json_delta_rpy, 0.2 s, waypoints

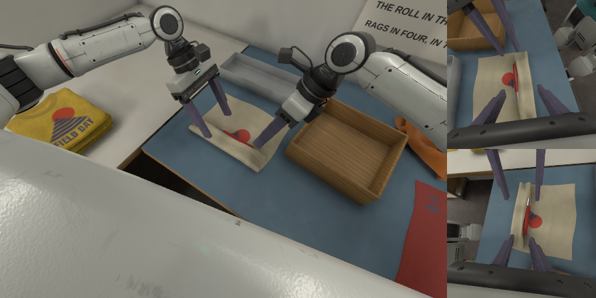R 456 43 77, -17 37 -92, 94 -21 -26, 41. L 465 179 69, -10 -46 -88, -98 22 0, 86. Base. Head 22 58. Camera 134 26 509, 49 20 -85, 37 -93 0

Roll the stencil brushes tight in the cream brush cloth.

{"right": {"position": {"x": -16.9, "y": -7.1, "z": 12.2}, "rotation": {"roll": 5.2, "pitch": -10.4, "yaw": -1.4}, "grip": 0.35}, "left": {"position": {"x": -0.1, "y": -0.5, "z": -0.3}, "rotation": {"roll": 0.6, "pitch": 0.4, "yaw": -0.1}}}
